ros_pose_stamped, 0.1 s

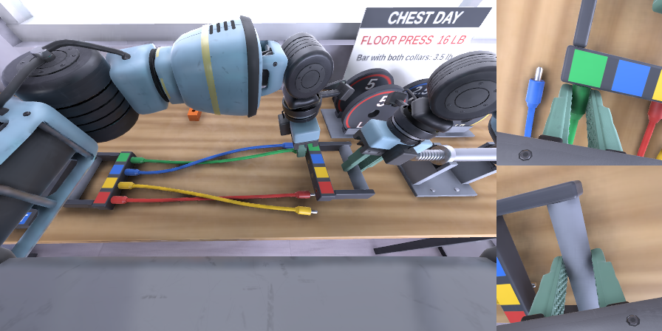R 428 -253 54, 0 20 -98, 2 -98 -20, 26. L 481 -133 55, 0 -24 -97, -100 -2 0, 16. Base. Head 0 57. Camera 216 0 389, 54 0 -84, 0 -100 0
right_pose: {position: {x: 0.4280, y: -0.2534, z: 0.0541}, orientation: {x: -0.995, y: -0.009, z: -0.003, w: 0.100}}
right_gripper: {position: 0.0260}
left_pose: {position: {x: 0.4813, y: -0.1334, z: 0.0547}, orientation: {x: 0.709, y: -0.695, z: 0.085, w: 0.085}}
left_gripper: {position: 0.0160}
base: {forward: 0.0000, left: 0.0000, turn_left: 0.000}
head: {pan: -0.001, tilt: 1.000}

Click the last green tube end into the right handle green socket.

right_pose: {position: {x: 0.4271, y: -0.2572, z: 0.0540}, orientation: {x: -0.996, y: -0.002, z: -0.001, w: 0.095}}
right_gripper: {position: 0.0011}
left_pose: {position: {x: 0.4832, y: -0.1296, z: 0.0547}, orientation: {x: 0.712, y: -0.693, z: 0.083, w: 0.075}}
left_gripper: {position: 0.0320}
base: {forward: 0.0000, left: 0.0002, turn_left: 0.000}
head: {pan: -0.003, tilt: 0.999}
